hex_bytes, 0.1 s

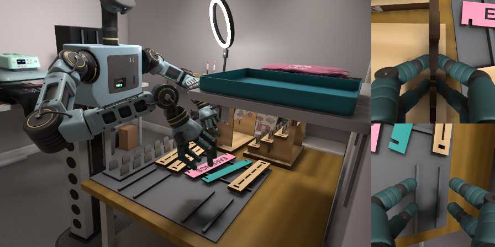R 69 336 682, 53 85 2, 77 -47 -44, 38, tips 18 -27 131, 19 27 131, -19 27 131, -19 -28 131. L 156 405 1085, 43 84 -34, -63 0 -78, 0, tips 19 7 129, 19 -8 130, -19 -8 130, -19 7 131. Base. Camera 470, 2 31 95, 100 -5 0

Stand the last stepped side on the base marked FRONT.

800800800800800800A828008008008008008008008008008008008007FE7FE80E8027E3801FFF800800800800800800800800800800800800800800800
